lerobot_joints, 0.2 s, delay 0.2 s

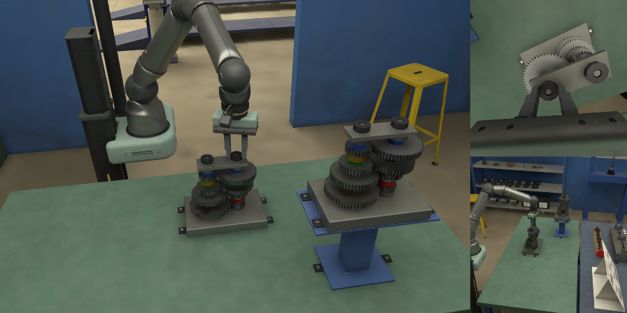R joints 29 33 -46 88 25 70 29, 305 -473 215, 0 1 -100, -95 33 0, 31. Torso joints 477. Base. Camera 170 -1362 797, 12 83 -55, 99 -16 -2
{"j1.pos": 29.3, "j2.pos": 32.7, "j3.pos": -46.0, "j4.pos": 88.5, "j5.pos": 24.8, "j6.pos": 69.6, "j7.pos": 29.5, "grip.pos": 28, "t1.pos": 477.4, "forward.pos": 0.0, "left.pos": 0.0, "turn_left.pos": 0.0}

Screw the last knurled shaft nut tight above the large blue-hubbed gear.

{"j1.pos": 22.6, "j2.pos": 37.4, "j3.pos": -58.0, "j4.pos": 88.7, "j5.pos": 32.8, "j6.pos": 72.0, "j7.pos": 72.8, "grip.pos": 24, "t1.pos": 477.1, "forward.pos": 0.1, "left.pos": 0.0, "turn_left.pos": 0.0}
